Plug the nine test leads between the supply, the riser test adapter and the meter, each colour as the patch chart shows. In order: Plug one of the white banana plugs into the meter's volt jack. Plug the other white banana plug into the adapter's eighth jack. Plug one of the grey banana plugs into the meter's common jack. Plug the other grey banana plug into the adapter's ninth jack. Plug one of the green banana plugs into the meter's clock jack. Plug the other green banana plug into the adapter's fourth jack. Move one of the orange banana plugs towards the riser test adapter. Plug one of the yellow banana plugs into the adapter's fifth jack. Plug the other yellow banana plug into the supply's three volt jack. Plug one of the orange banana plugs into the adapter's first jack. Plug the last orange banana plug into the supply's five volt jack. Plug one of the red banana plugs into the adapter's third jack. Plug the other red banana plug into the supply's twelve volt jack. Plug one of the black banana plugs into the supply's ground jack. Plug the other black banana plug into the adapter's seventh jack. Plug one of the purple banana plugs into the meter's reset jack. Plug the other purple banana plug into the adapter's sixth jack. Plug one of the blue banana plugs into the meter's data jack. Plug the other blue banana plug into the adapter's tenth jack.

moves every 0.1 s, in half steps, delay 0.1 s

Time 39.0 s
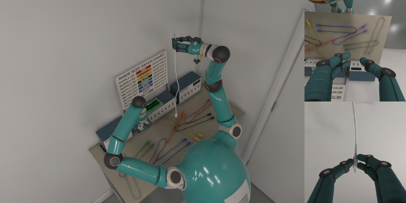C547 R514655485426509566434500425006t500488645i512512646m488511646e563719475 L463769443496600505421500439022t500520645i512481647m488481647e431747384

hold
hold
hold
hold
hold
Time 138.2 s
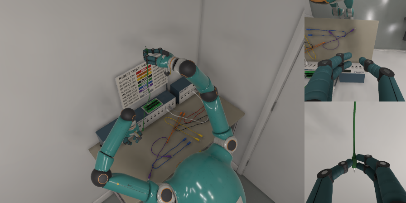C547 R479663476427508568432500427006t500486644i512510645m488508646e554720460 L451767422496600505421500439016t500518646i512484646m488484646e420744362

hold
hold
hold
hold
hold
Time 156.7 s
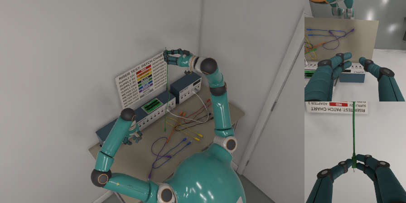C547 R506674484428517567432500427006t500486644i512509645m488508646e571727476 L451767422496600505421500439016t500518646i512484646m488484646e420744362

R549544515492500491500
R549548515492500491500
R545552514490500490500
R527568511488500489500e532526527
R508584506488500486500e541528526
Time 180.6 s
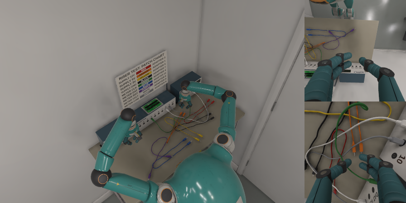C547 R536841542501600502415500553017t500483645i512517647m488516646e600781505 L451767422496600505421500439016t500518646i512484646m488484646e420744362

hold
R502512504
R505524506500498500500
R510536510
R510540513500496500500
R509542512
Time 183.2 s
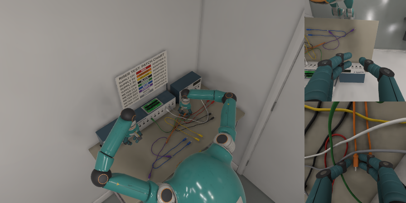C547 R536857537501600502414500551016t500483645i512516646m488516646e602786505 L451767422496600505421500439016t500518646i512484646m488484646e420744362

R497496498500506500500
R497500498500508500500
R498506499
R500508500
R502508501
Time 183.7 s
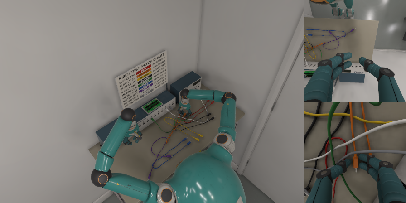C547 R535857536501600502416500555017t500482646i512517647m488516646e601786506 L451767422496600505421500439016t500518646i512484646m488484646e420744362

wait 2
Rt500506500i500494500m500495500
hold
Rm500495500
Ri500494500m500495500
Rt500507497i500495498m500496498
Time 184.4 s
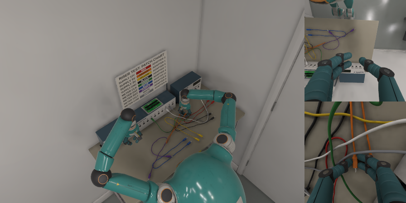C547 R535857536501600501416500555009t500486646i512512647m488512647e601786506 L451767422496600505421500439016t500518646i512484646m488484646e420744362

Rt500518492i500487494m500488495
Rt500528485i500479490m500480490
Rt500529484i500478489m500478490
hold
hold
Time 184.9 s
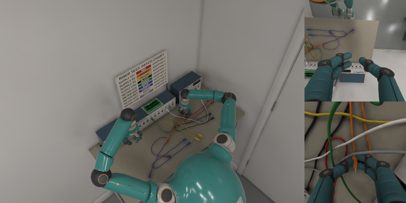C547 R535858536501600501416500555006t500488645i512511646m488511646e601786506 L451767422496600505421500439016t500518646i512484646m488484646e420744362

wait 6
R500486500501498498500
R498452499501496498500
R495412494503488500500
R492388484504474498500
R488378476507458498500
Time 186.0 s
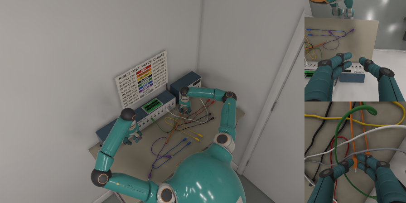C547 R535847536502600503414500551006t500488645i512511646m488511646e602783505 L451767423496600505421500439016t500518646i512484646m488484646e420744362

R481376468508444496500e494456491
R479378461510434497500e489452492
R477376457511426498500
R478378456511424498500
R477380455510424500500
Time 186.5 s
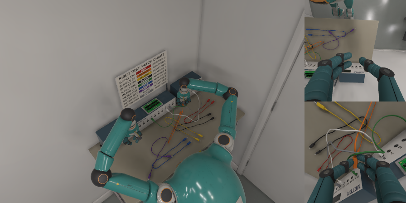C547 R529810526498599513400500491005t500488645i512511647m488511646e600769502 L451767422496600505421500439016t500518646i512484646m488484646e420744362

R477378457512426504500
R482376461512430507500
R490372467517440511500e494458485
R500374480521454516500t500515491i500486493e506454479
R509374492524472521500t500492505i500503503m500503503e519456475
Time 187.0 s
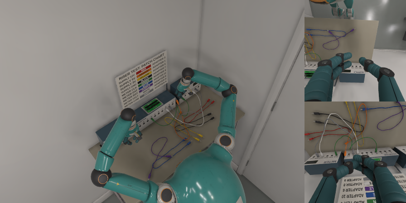C547 R524776516481596521425500434000t500500640i512503643m488503643e598759499 L451767422496600505421500439016t500518646i512484646m488484646e420744362

R513400502520488520500t500494505i500502503m500501503e519470479
R508452503510496510500t500494503i500503501m500502501
R500492503503500502500t500508496i500492496m500492496
Rt500518490i500485493m500485492
R500502500t500511495i500490496m500490496
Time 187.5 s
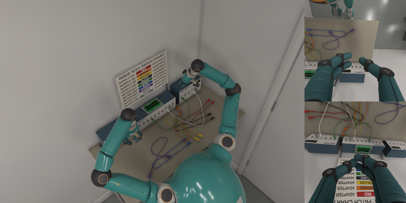C547 R525759516468590530432500427000t500497643i512504645m488503645e600755496 L451767422496600505421500439016t500518646i512484646m488484646e420744362

Rt500503499i500496499m500496499
R501504498500504500500t500499500i500499500m500499500
R506516495498520499500t500495500i500504500m500504500
R513530490495536496500t500487502i500512501m500512501
R518542483494550495500t500483502i500515501m500516501
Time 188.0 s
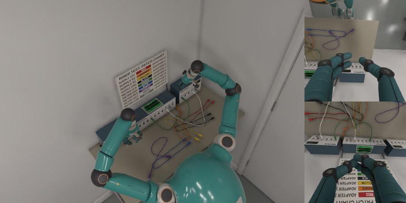C547 R526761516471590532427500432000t500496643i512504645m488504646e601755496 L451767422496600505421500439016t500518646i512484646m488484646e420744362

R519548482494558495500e509490492
R520550480492560497500e508486489
R520548480491560498500t500498500m500502500e507488490
R522550481488562499500e502494497
R523550483490562500500
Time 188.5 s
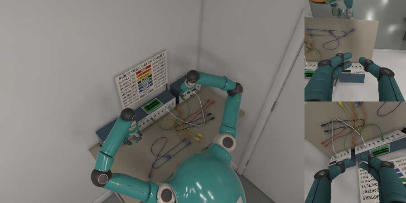C547 R532773511492593536403500478022t500479645i512519646m488519647e603753494 L451767422496600505421500439016t500518646i512484646m488484646e420744362

R522552484490562500500
R521552483489562502500
R522550481490562503500
R523550483492562504500
R523550483492560504500e517508498
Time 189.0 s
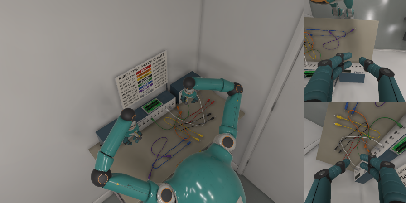C547 R539789505512596525409500541023t500479645i512519646m488519647e604756495 L451767422496600505421500439016t500518646i512484646m488484646e420744362

R523550483494562505500
R523550483492562507500
R523552483492562507500
R523550483494562508500
R523550483496560509500
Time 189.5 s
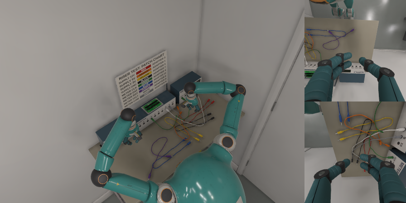C547 R546803500517598510447500585023t500479645i512519646m488519647e610760495 L451767422496600505421500439016t500518646i512484646m488484646e420744362

R523550483496560509500
R525550484498562509500
R525550484498562509500
R525550484500562510500
R526550482501562508500
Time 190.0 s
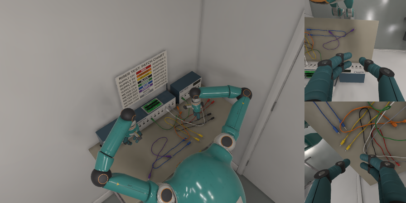C547 R552815495512599501497500600023t500479645i512519646m488519647e619764492 L451767422496600505421500439016t500518646i512484646m488484646e420744362

R525552481501562508500
R525558481503560510500
R523566483504556508500
R517578488501540506500
R509584494500522503500
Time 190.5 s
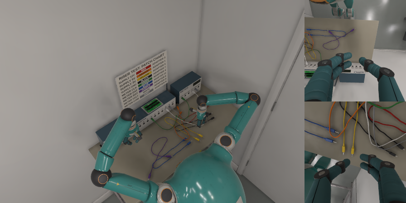C547 R559833489503600498555500584023t500479645i512519646m488519647e631771485 L451767422496600505421500439016t500518646i512484646m488484646e420744362

R504570498502510501500
R500550500
R500526500
hold
hold
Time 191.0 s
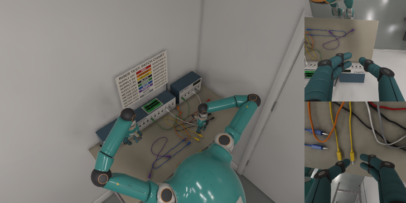C547 R560847489502600498561500580023t500479645i512519646m488519647e631772486 L451767422496600505421500439016t500518646i512484646m488484646e420744362

R484502501
R473510502500502500500
R485524496
R506536489
R514536488
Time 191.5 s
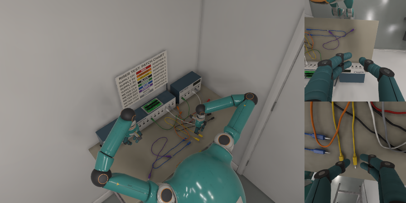C547 R556851488503600498561500579023t500479645i512519646m488519647e627773489 L450767423496600505421500439016t500518646i512484646m488484646e420744362

R514530491
R506524495
R501518498
R500510500
hold
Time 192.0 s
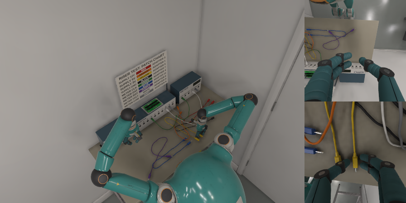C547 R559857487502600499561500579022t500480645i512519646m488519647e628774489 L451767422496600505421500439016t500518646i512484646m488484646e420744362

Rt500501500i500499500m500498500
Rt500505499i500497499m500496499
Rt500509497i500493498m500492498
Rt500518493i500487495m500486495
Rt500524488i500481492m500481492
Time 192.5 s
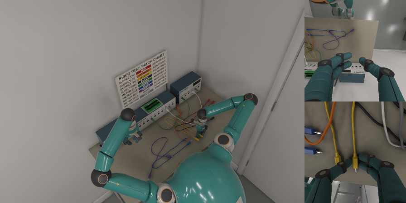C547 R559858487502600499561500579008t500488642i512513644m488513645e628774489 L451767422496600505421500439016t500518646i512484646m488484646e420744362

Rm500483493
Rt500519490i500483494m500483493
hold
Rm500483493
Ri500483493
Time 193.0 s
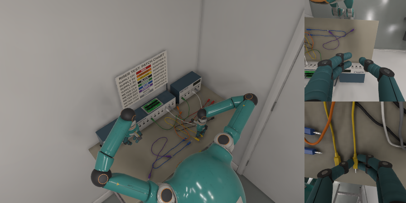C547 R559858487502600499561500579006t500489642i512512644m488512645e627774490 L451767422496600505421500439016t500518646i512484646m488484646e420744362

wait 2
R499498502
R486472509
R471442521
R470410523500494500500
R475392519498484499500e491474498
R481400515498462499500e484474501
